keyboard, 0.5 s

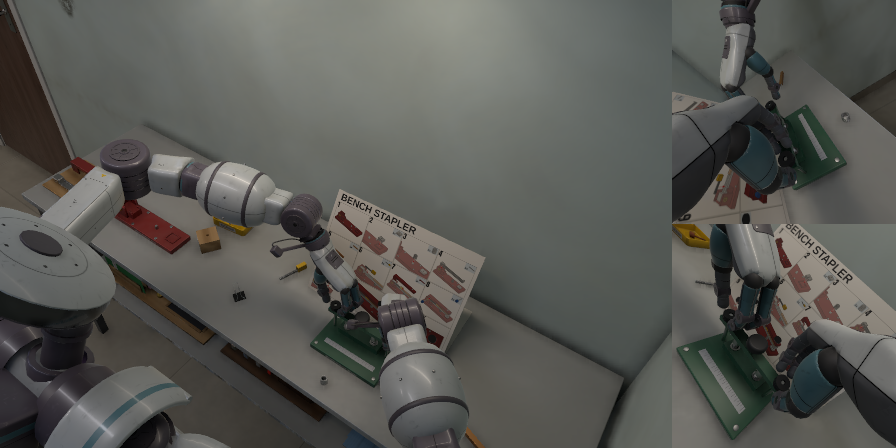R 144 1134 760, 1 100 0, 18 0 98, 32, tips 21 32 153, 34 84 154, 9 84 155. L 15 1134 856, 0 100 0, -81 0 58, 33, tips 21 -31 153, 34 -84 154, 9 -84 154. Base. Camera 1250, 1 71 71, 100 -1 0

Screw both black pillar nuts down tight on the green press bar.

R> d1 q34 L> s1 q34 x1
